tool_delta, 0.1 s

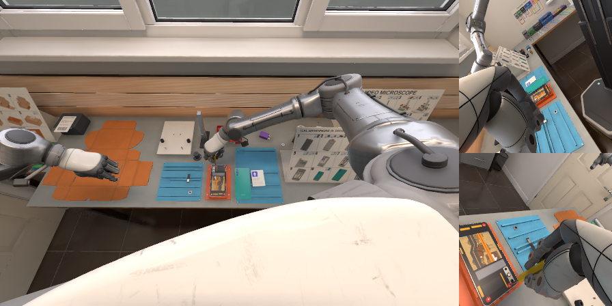R -71 715 382, -7 100 4, -87 -4 -49, 4, tips 17 38 133, 26 58 135, 8 58 135, -11 38 70. L -406 556 217, 17 98 0, -98 17 0, 0, tips 23 -48 87, 19 -52 135, 6 -47 80, -11 -44 71. Base. Head -18 60. Camera 829, 0 87 50, 100 0 0

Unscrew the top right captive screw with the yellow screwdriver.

R501500501499503465496t503517494i498491497m499490495r500500500 L500500500t500500500i499500500m500500500r500500500 B500500500 E501500
